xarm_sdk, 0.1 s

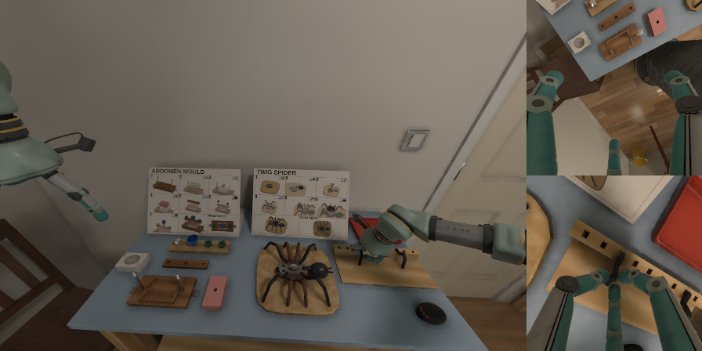R 539 -361 65, 31 -1 -95, -3 -100 0, 13, tips 0 -16 147, 12 8 146, -12 7 146. L 368 399 396, 0 0 -100, 0 -100 0, 142, tips 0 82 147, 71 -41 147, -71 -41 147. Base. Camera 116 1 629, 87 1 -50, 1 -100 0
right.set_servo_cartesian([538.5, -360.9, 64.6, 179.8, -18.2, -1.8])
right.set_gripper_position(80)
right.move_thumb(0.0, -16.5, 146.9)
right.move_index(11.8, 7.5, 146.4)
right.move_middle(-11.6, 7.0, 145.8)
left.set_servo_cartesian([368.1, 399.1, 396.1, -180.0, 0.1, 0.0])
left.set_gripper_position(850)
left.move_thumb(0.0, 82.0, 146.6)
left.move_index(71.1, -41.0, 146.5)
left.move_middle(-71.1, -41.0, 146.5)
base.move(0.0, 0.0, 0.0)

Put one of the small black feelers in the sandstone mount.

right.set_servo_cartesian([538.6, -360.9, 83.1, 179.8, -18.2, -1.8])
right.set_gripper_position(62)
right.move_thumb(0.0, -14.8, 146.2)
right.move_index(10.6, 6.0, 145.7)
right.move_middle(-11.8, 5.9, 145.7)
left.set_servo_cartesian([367.8, 399.1, 396.2, -179.9, 0.1, 0.0])
